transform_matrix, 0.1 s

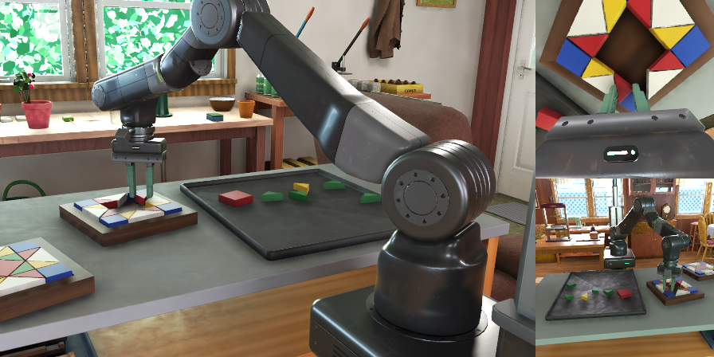R 737 208 911, 0 0 -100, 55 84 0, 28. Base. Camera -445 547 1278, 84 -47 -26, -48 -87 2
matrix: -0.838 0.546 -0.003 0.737 0.546 0.838 -0.004 0.208 0.000 -0.004 -1.000 0.911; gripper: 0.028
base: 0.000 0.000 0.000

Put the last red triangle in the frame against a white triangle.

matrix: -0.834 0.551 -0.004 0.737 0.551 0.834 -0.004 0.208 0.001 -0.006 -1.000 0.911; gripper: 0.043
